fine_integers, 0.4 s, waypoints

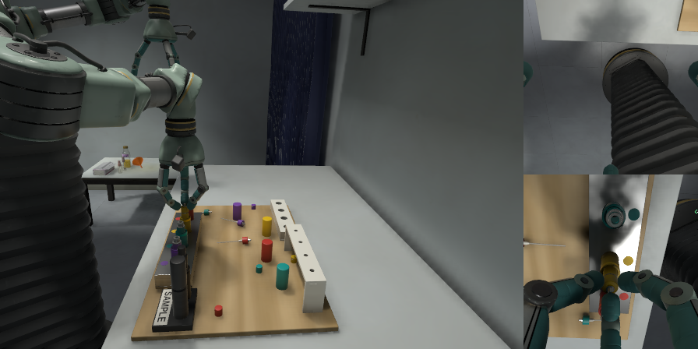R 332 -419 111, 0 0 -100, -53 85 0, 15, tips 0 -16 147, 13 9 147, -13 7 147. L 452 -25 361, 0 0 -100, 0 -100 0, 142, tips 0 82 147, 71 -41 147, -71 -41 147. Base. Camera 76 -1011 400, 58 74 -33, 79 -61 4
33189,-41911,11142,8577,-30187,23,1462,0,-1578,14670,1279,884,14698,-1267,726,14671,45187,-2482,36064,-31405,-26,37,14210,0,8201,14656,7110,-4106,14652,-7110,-4105,14652,0,0,0

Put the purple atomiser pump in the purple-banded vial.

33086,-41907,12290,8724,-30185,11,2966,0,-2150,14670,1864,1180,14717,-1990,1187,14678,45231,-2465,36034,-31413,-28,26,14210,0,8202,14656,7109,-4106,14652,-7110,-4105,14652,2,-20,2
